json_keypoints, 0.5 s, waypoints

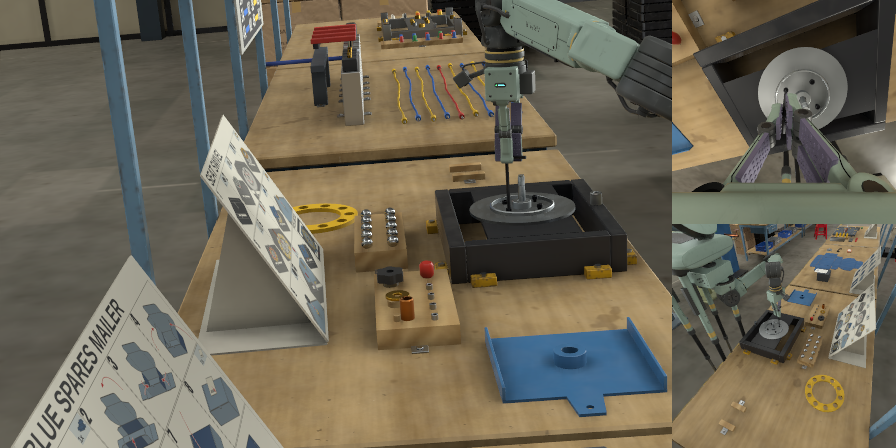R 565 -4 175, 1 3 -100, -32 -95 -3, 4. Base. Camera 797 1758 614, 4 -96 -29, -100 -1 -9
{"arm": {"points": [564.0, -7.3, 294.8, 568.9, 6.8, 175.1, 561.4, -15.5, 174.5]}, "base": [0.0, 0.0, 0.000]}

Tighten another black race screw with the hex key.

{"arm": {"points": [563.3, -3.2, 294.7, 576.5, -2.6, 175.0, 556.5, -3.8, 174.4]}}
